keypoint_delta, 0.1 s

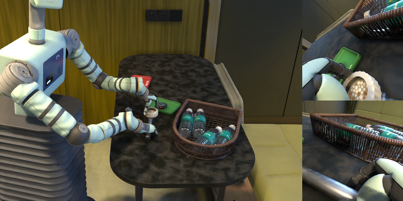R 17 1024 1552, 2 82 57, 100 0 -4, 19, tips 12 21 105, 16 53 105, 4 53 105. L 26 983 1699, 0 100 0, -69 0 -73, 66, tips 14 -2 105, 18 -81 107, 4 -80 106. Base. Camera 1041, 1 48 88, 100 -3 0

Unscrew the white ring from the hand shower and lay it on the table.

R500501499515499500485499501t500524492i501483493m500494497 L500497501510500512490500490t500474498i500512502m500510499 B500500500
